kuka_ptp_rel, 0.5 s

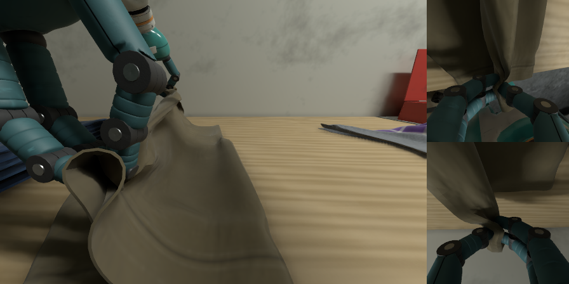R joints 119 11 -67 59 51 -89 -17, 642 137 951, 60 -5 -80, 3 100 -4, 0, tips 0 -9 145, 12 3 146, -12 4 146. L joints 91 59 -46 143 -78 87 9, 278 67 915, -14 -29 -95, -6 -95 30, 0, tips 0 8 144, 12 -6 147, -12 -6 146. Torso joints 393. Base. Head 0 20. Camera 190 0 958, 94 0 -34, 0 -100 0

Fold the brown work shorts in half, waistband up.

R: PTP_REL {A1 -1.73, A2 -6.17, A3 -2.59, A4 -7.45, A5 -2.32, A6 4.61, A7 0.96}
L: PTP_REL {A1 -7.04, A2 3.45, A3 -0.01, A4 0.35, A5 -2.37, A6 -2.49, A7 -7.83}
